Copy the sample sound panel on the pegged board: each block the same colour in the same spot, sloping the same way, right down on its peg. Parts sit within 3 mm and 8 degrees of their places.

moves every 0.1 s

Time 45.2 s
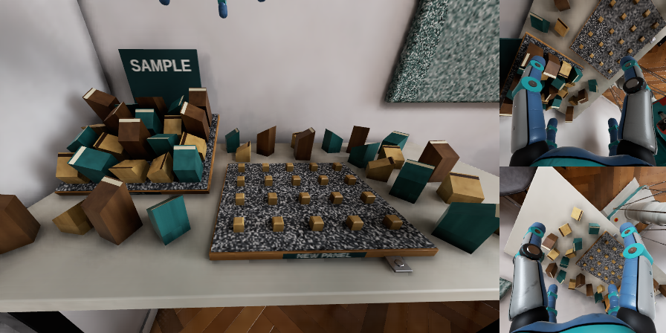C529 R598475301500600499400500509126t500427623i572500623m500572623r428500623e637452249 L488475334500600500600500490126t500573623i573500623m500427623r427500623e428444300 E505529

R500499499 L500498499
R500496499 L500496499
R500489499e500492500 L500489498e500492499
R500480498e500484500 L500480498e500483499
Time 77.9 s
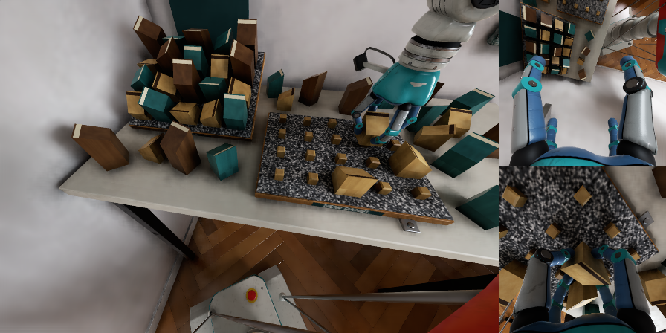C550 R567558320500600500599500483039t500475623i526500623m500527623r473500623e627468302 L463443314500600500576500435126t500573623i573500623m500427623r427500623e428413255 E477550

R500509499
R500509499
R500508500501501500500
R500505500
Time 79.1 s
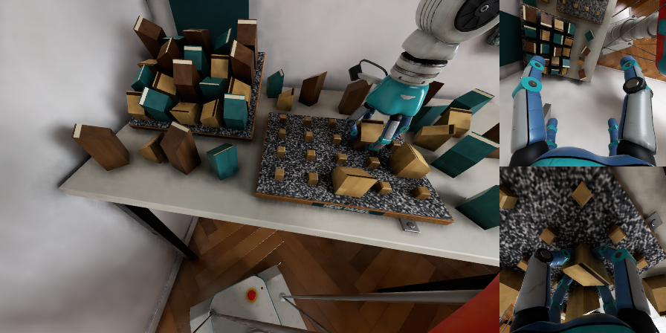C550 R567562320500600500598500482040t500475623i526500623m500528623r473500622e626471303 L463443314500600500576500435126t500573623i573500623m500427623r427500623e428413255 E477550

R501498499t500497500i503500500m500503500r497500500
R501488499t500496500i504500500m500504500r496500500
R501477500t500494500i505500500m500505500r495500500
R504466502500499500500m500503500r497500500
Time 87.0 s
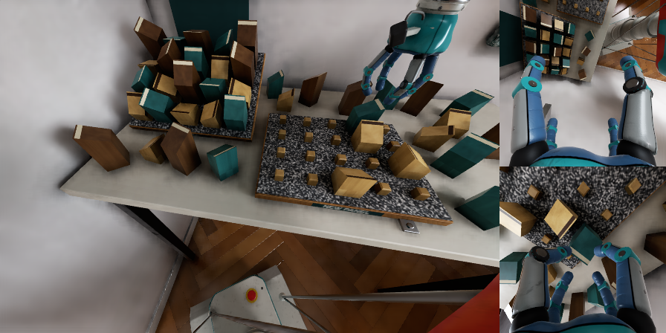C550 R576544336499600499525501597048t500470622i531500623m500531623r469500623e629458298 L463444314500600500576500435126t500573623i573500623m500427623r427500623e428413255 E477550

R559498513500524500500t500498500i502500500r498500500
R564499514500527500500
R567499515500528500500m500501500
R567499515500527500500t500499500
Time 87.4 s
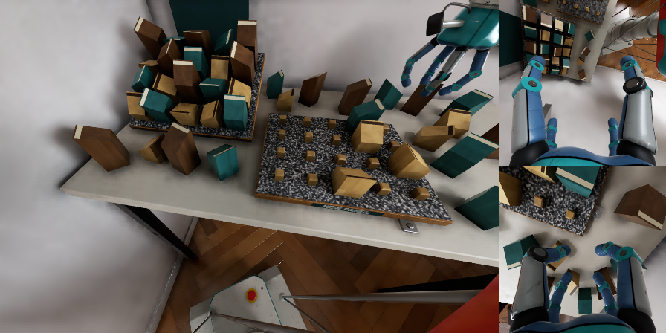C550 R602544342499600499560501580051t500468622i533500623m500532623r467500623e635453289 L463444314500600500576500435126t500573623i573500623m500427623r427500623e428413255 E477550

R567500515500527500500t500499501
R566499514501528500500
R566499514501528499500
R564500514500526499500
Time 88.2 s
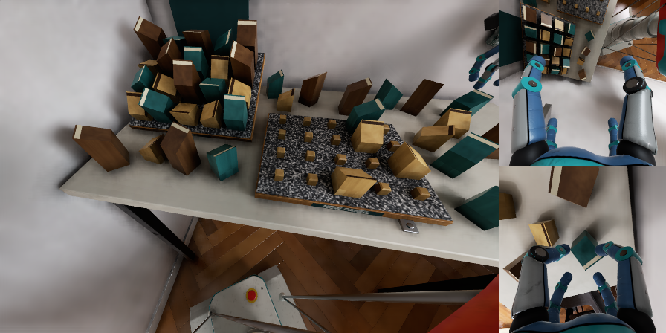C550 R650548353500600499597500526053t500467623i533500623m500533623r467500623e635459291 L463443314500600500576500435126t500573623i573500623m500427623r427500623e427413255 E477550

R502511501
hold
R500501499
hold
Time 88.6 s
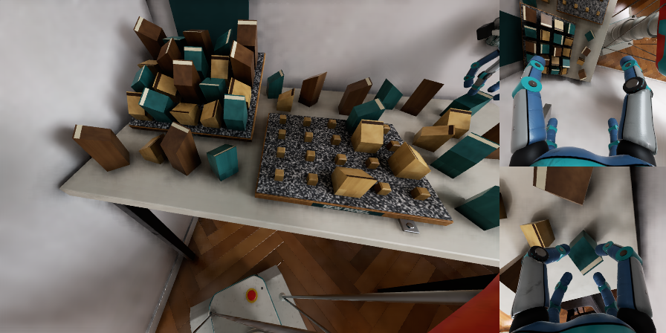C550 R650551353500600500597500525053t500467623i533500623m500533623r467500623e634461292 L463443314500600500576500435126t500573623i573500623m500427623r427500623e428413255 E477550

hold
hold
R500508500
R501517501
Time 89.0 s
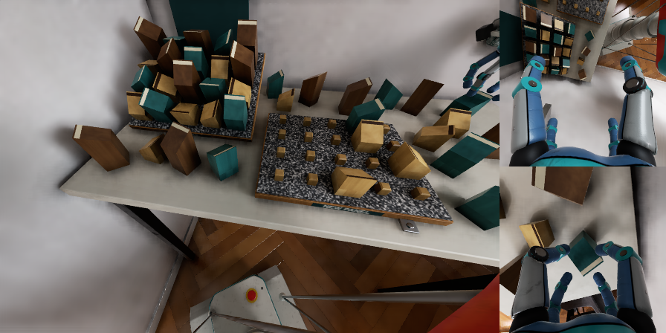C550 R650553353500600500597500525053t500467623i533500623m500533623r467500623e634462293 L463443314500600500576500435126t500573623i573500623m500427623r427500623e428413255 E477550

R501523500
R500522500
R500514499
hold
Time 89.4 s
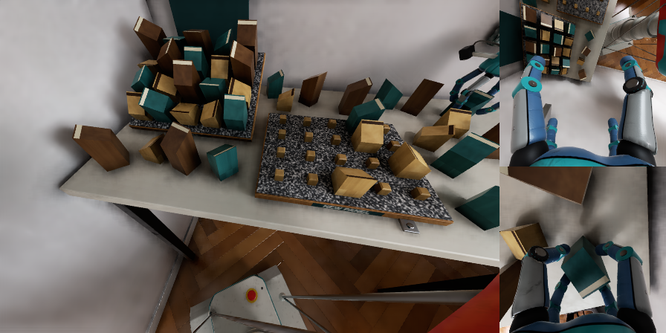C550 R650561353500600499597500525053t500467623i533500623m500533623r467500623e632468295 L463443314500600500576500435126t500573623i573500623m500427623r427500623e428413255 E477550

hold
hold
R500499500t500505500i496500501m500496501r504500501
hold
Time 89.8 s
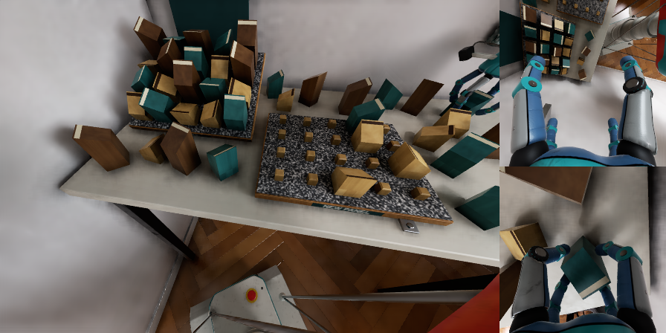C550 R650562353500600500597500525052t500467623i533500623m500533623r468500623e632469295 L463443314500600500576500435126t500573623i573500623m500427623r427500623e428413255 E477550

R500500500t500506500i496500500m500496500r504500500
Rt500505500i494500500m500494500r506500500
Rt500504499i493500498m500493498r507500498
Rt500513495i481500493m500481493r519500493
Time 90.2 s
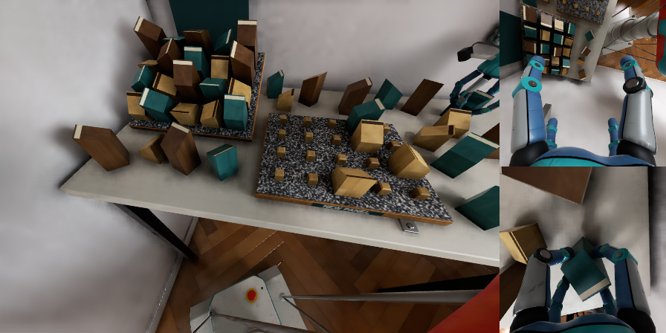C550 R650562354500600500597500525041t500473624i528500623m500528623r473500623e632469295 L463443314500600500576500435126t500573623i573500623m500427623r427500623e428413255 E477550

R500498499t500520490i472500485m500471485r528500485
R500495499t500519491i474500487m500473487r527500487
R499485499t500518492i475500488m500474488r525500488
R495472498501499500500i475500488r525500488
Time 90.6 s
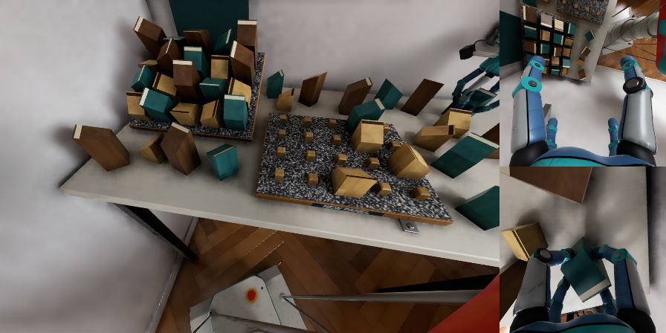C550 R650560353500600500597500525038t500475622i526500622m500526623r474500622e633467295 L463443314500600500576500435126t500573623i573500623m500427623r427500623e428413255 E477550

R482456493500494500500t500518492m500474487r526500487
R467446487500489500500
R451445483500483500500
R440453479500479500500
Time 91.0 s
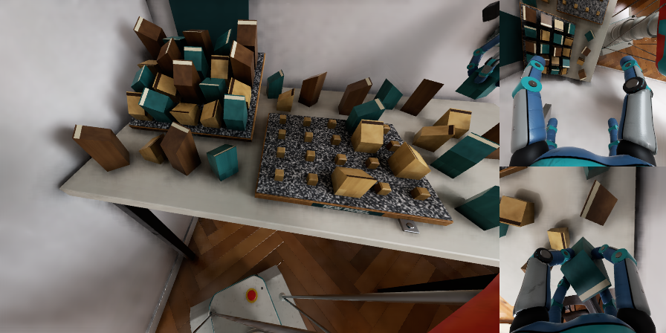C550 R637539349500600500592500539038t500475622i526500622m500526623r474500622e637451286 L463443314500600500576500435126t500573623i573500623m500427623r427500623e428413255 E477550

R435472478499478500500
R434489478499478500500
R433497479500478500500
R435499479500478500500
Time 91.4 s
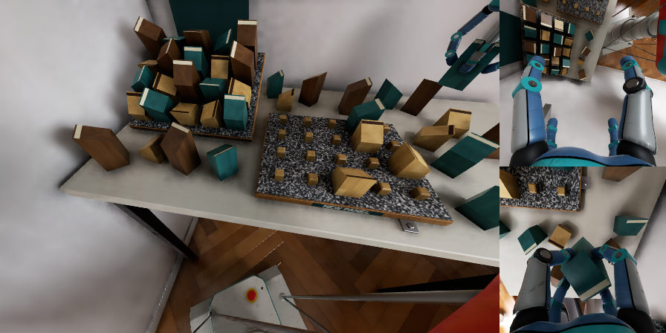C550 R609532340501600500574499567038t500475622i526500622m500526623r474500622e637445282 L463443314500600500576500435126t500573623i573500623m500427623r427500623e428413255 E477550

R435499478500478501500
R434499478499478501500
R435499479499478500500e487515528
R434500479500478500500
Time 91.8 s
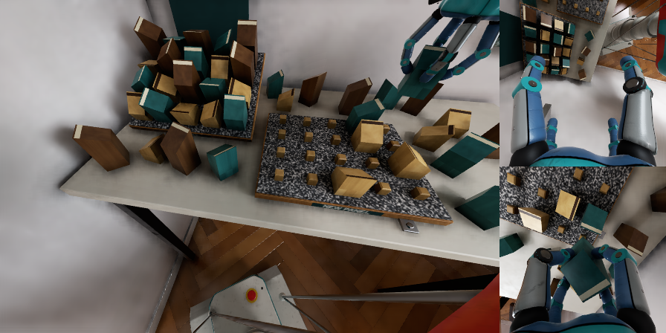C550 R580533331500600500548500588038t500475622i526500622m500526622r474500622e633451291 L463443314500600500576500435126t500573623i573500623m500427623r427500623e428413255 E477550

R435504479500479500500
R439512479500480500500
R453526485500484501500
R469537490500489501500
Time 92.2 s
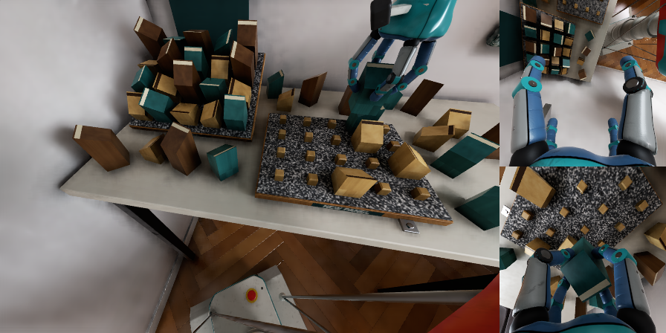C550 R556539323500600500522500598038t500475622i526500622m500526622r474500622e622463306 L463443314500600500576500435126t500573623i573500623m500427623r427500623e428413255 E477550

R485535495
R495524497
R500512499500500500500
R501504499
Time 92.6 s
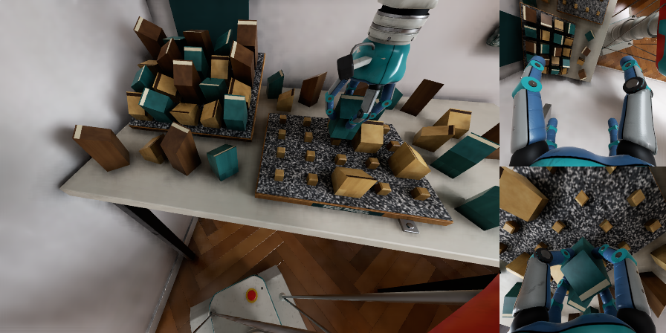C550 R551550322500600500517500598038t500475622i526500622m500526622r474500622e618471310 L463443314500600500576500435126t500573623i573500623m500427623r427500623e427413255 E477550

hold
R500499500
hold
hold
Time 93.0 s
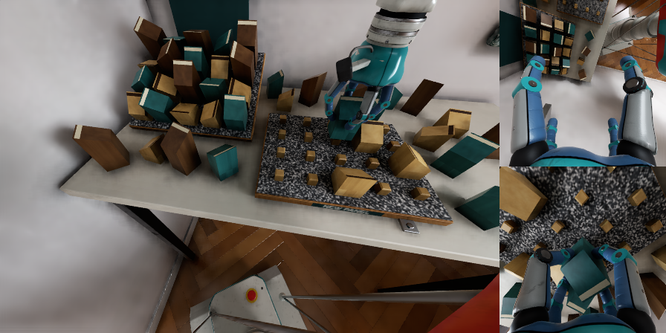C550 R551551322500600500517500599038t500475622i526500622m500526622r474500622e618471310 L463443314500600500576500435126t500573623i573500623m500427623r427500623e428413255 E477550

hold
R501502499500499500500
R501506499500498500500
R501508499
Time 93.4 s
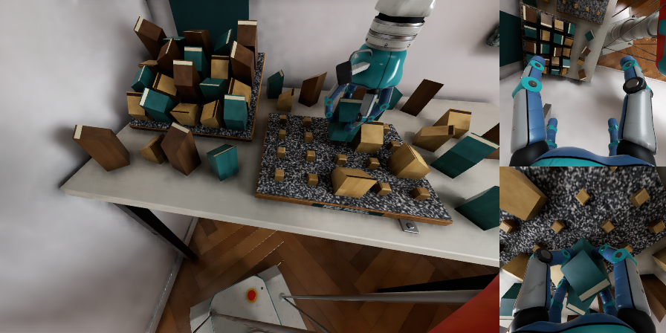C550 R552552322500600499516501599038t500475622i526500622m500526622r474500622e618472310 L463443314500600500576500435126t500573623i573500623m500427623r427500623e428413255 E477550

R500508499
R500509499
R501509500
R501508500
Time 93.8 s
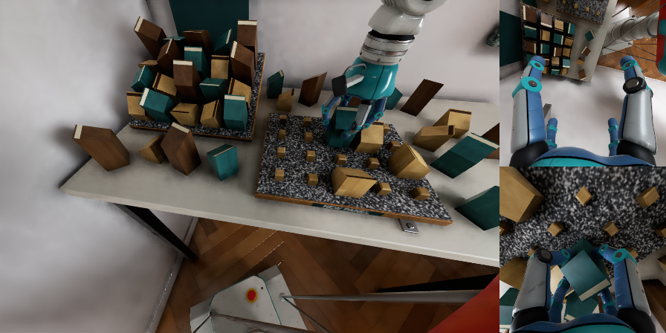C550 R552557322500600499515501599038t500475622i526500622m500526622r474500622e617475310 L463443314500600500576500435126t500573623i573500623m500427623r427500623e428413255 E477550

R500505500e498500502
R500502500
hold
hold
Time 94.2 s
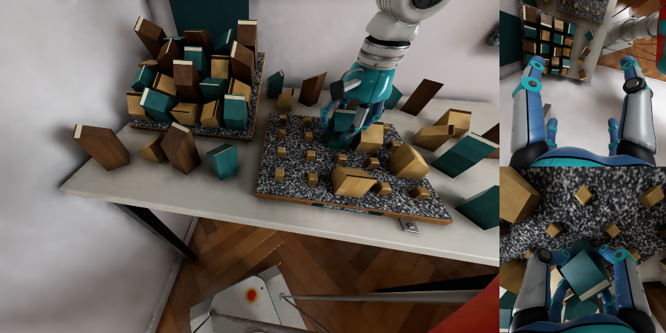C550 R552558322500600499515501599038t500475622i526500622m500526622r474500622e617474311 L463443314500600500576500435126t500573623i573500623m500427623r427500623e428413255 E477550

Rt500509497i486500495m500486495r514500495
Rt500501500i499500500m500499500r501500500
R501499500t500498500i501500500m500501500r499500500
R501496499t500497500i503500500m500503500r497500500
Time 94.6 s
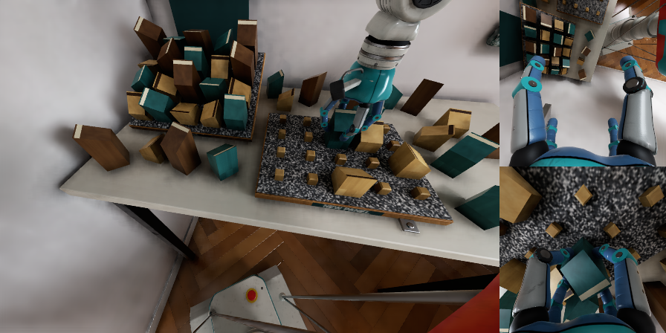C550 R552557322500600499515501599041t500473623i527500623m500528623r473500623e617474311 L463443314500600500576500435126t500573623i573500623m500427623r427500623e428413255 E477550

R500487499t500497500i503500500m500503500r496500500
R500475500500501500500t500492500i507500500m500508500r492500500
R498458505500505501500i507500500m500507500
R494448513499511502500r494500500
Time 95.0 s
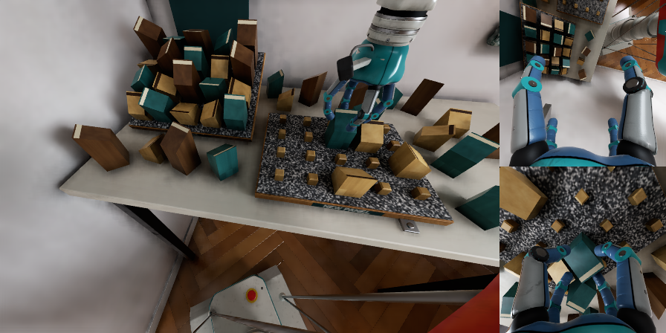C550 R551547323500600500519501598054t500466623i533500623m500534623r467500623e618469310 L463443314500600500576500435126t500573623i573500623m500427623r427500623e428413255 E477550

R487457529498523503500
R480472545498536505500
R475486556498545507500
R474494561498549507500
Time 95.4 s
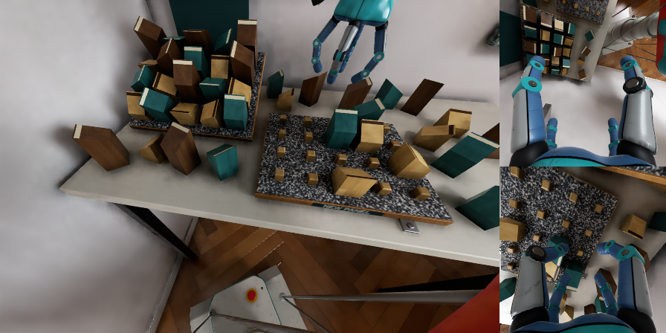C550 R543535341492600499562506578058t500464623i536500623m500536623r464500623e613466314 L463443314500600500576500435126t500573623i573500623m500427623r427500623e428413255 E477550

R473498563499551508500e469510518
R473499563501551508500
R472499563503551507500
R472499561504550506500
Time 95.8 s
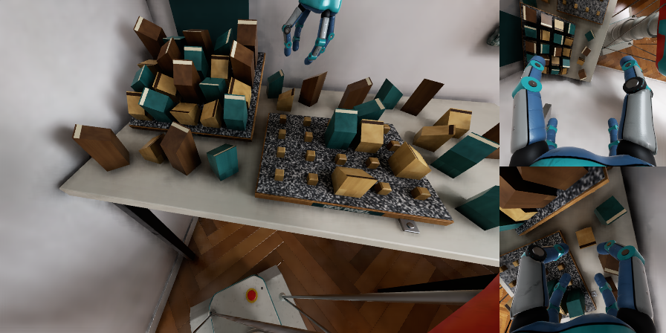C550 R531535368484598507598515515058t500464623i536500623m500536623r464500623e597471322 L463443314500600500576500435126t500573623i573500623m500427623r427500623e428413255 E477550

R476501553504544506500
R481505543504536505500
R488518528503522502500
R495530512502510500500
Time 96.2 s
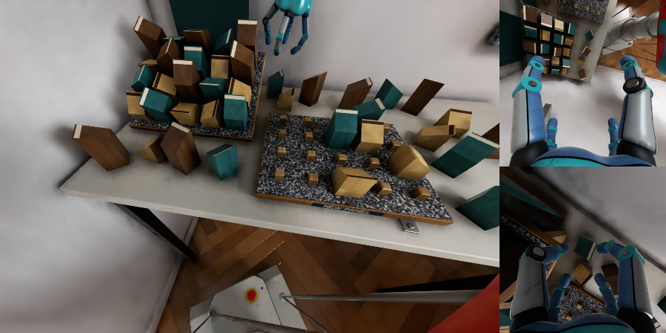C550 R523538387485597519591521465058t500464623i536500623m500536623r464500623e581475326 L463443314500600500576500435126t500573623i573500623m500427623r427500623e428413255 E477550

R499531503
R500523500
R500512500
R500505499
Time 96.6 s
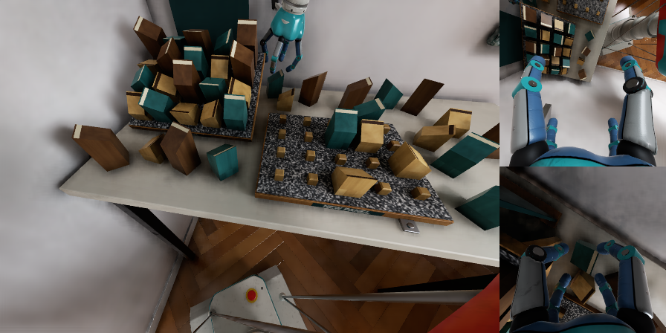C550 R522549388486597520590521462058t500464623i536500623m500536623r464500623e578480325 L463443314500600500576500435126t500573623i573500623m500427623r427500623e428413255 E477550

hold
hold
hold
hold
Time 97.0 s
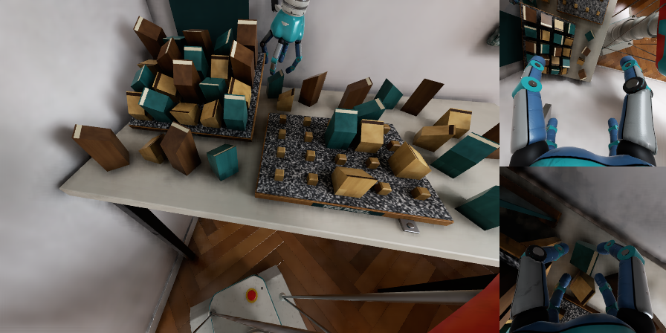C550 R523549388486597521590521463058t500464623i536500623m500536623r464500623e578481325 L463443314500600500576500435126t500573623i573500623m500427623r427500623e428413255 E477550

R500511499500499500500
R500524498500497500500
R500532498
R500530499
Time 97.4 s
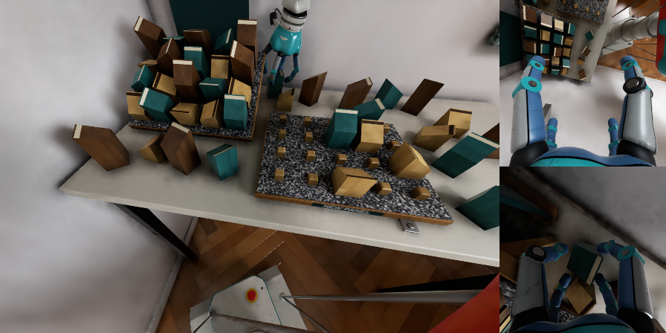C550 R522558388485597520591521465058t500464623i536500623m500536623r464500623e576485324 L463443314500600500576500435126t500573623i573500623m500427623r427500623e428413255 E477550

R500518499
hold
hold
hold
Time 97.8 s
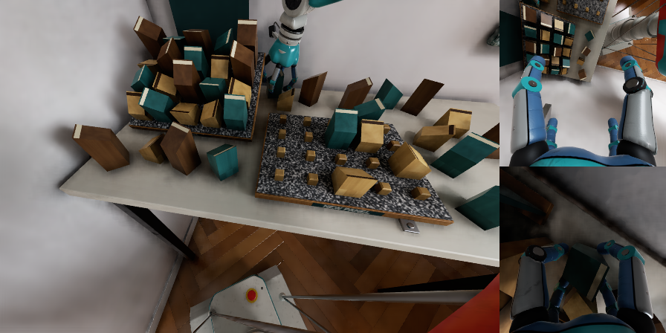C550 R522563388485597520591521465058t500464623i536500623m500536623r464500623e574488324 L463443314500600500576500435126t500573623i573500623m500427623r427500623e428413255 E477550

R500499500t500504500i496500500m500496500r504500500
Rt500511500i489500500m500489500r511500500
R500499499t500507499i489500498m500489498r511500498
R501499499t500502500i498500500m500498500r502500500
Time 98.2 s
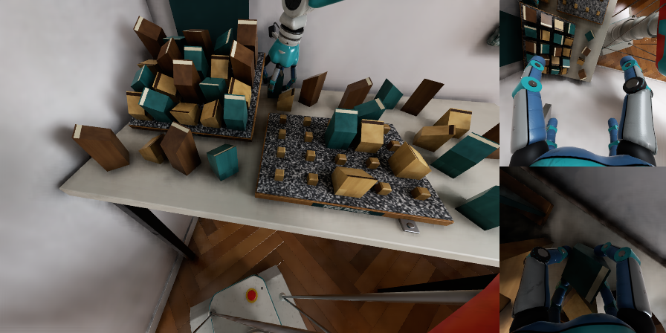C550 R522563388485597520591521465045t500471623i529500623m500530623r471500623e574488324 L463443314500600500576500435126t500573623i573500623m500427623r427500623e428413255 E477550

Rt500501500i499500500m500499500r501500500
Rt500514495i482500494m500482494r518500494
Rt500525488i466500482m500466482r534500482
R500495499t500530483i460500473m500459473r540500473
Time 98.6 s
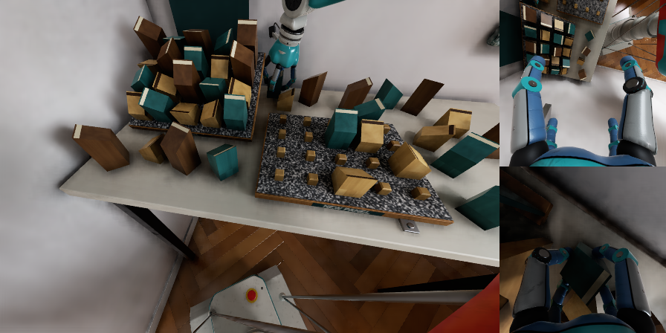C550 R523564388485597520591521465041t500473622i527500622m500527622r473500622e574488324 L463443314500600500576500435126t500573623i573500623m500427623r427500623e428413255 E477550

R500485499i461500474r539500474
R500472499i462500475m500461474
R500455499r538500475
R499444497
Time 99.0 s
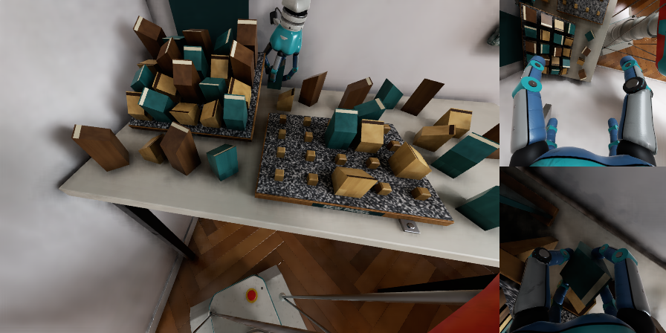C550 R522553388485597520591521465039t500474622i526500622m500527622r474500622e577483325 L463443314500600500576500435126t500573623i573500623m500427623r427500623e428413255 E477550

R502450495501504500500
R504464489500509500500
R507481479499518499500
R509492470499526499500
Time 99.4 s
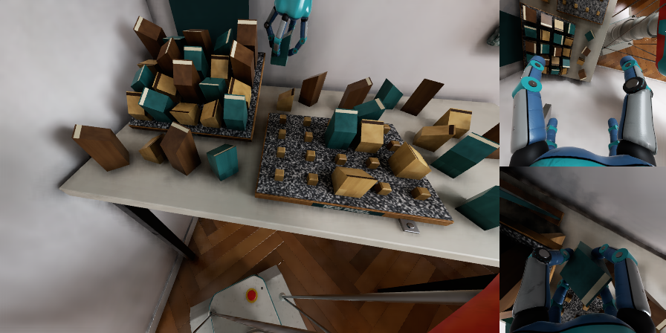C550 R524537383489597522585521452039t500474622i526500622m500527622r474500622e585474325 L463443314500600500576500435126t500573623i573500623m500427623r427500623e428413255 E477550

R511498464499531499500
R513499462499534499500
R513499461498535500500
R512498461498536500500
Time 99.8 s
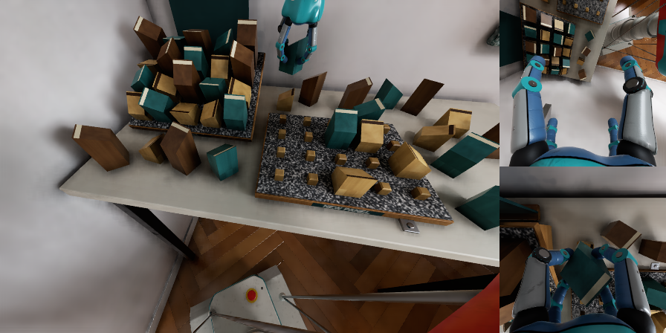C550 R529537367502597523554519418039t500474622i526500622m500527622r474500622e593472323 L463443314500600500576500435126t500573623i573500623m500427623r427500623e428413255 E477550

R512498462498535500500
R512499461498535500500
R513501461498535500500
R513505462498534501500
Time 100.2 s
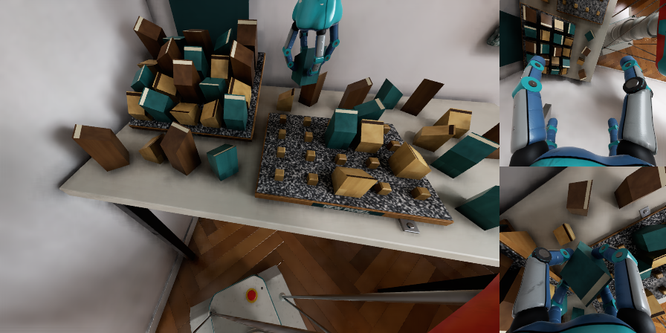C550 R535537351512598517506517402039t500474622i526500622m500527622r474500622e597473322 L463443314500600500576500435126t500573623i573500623m500427623r427500623e428413255 E477550

R511519467498530501500
R508530475499523500500
R505531485499513500500
R502523494499506500500
